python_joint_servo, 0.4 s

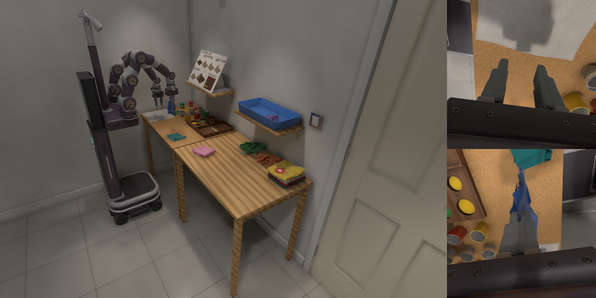R joints -7 16 3 111 0 49 -83, 419 -147 255, 1 0 -100, -100 0 -1, 3. L joints -3 17 27 105 4 32 -90, 411 160 147, -1 -3 -100, 100 0 -1, 39. Torso joints 678. Base. Camera -320 -1964 951, 49 71 -50, 83 -56 2
right.servo_j([-0.118, 0.284, 0.060, 1.944, -0.002, 0.846, -1.451])
right.gripper.move(0.003)
left.servo_j([-0.060, 0.298, 0.463, 1.829, 0.063, 0.561, -1.566])
left.gripper.move(0.039)
torso.move(0.678)
base.move(0.000, 0.000, 0.000)

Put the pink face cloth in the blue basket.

right.servo_j([-0.289, 0.222, 0.116, 2.066, 0.000, 0.734, -1.277])
right.gripper.move(0.000)
left.servo_j([-0.050, 0.295, 0.462, 1.831, 0.062, 0.563, -1.576])
